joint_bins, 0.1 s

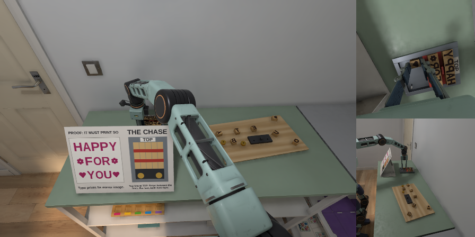R joints -20 77 19 42 -20 61 -53, 649 313 844, 3 3 -100, 100 -6 3, 34. Torso joints 428. Base. Camera 1 133 1567, 71 -2 -71, -3 -100 0

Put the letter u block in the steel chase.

129 122 128 133 128 129 128 63 128 128 128 128
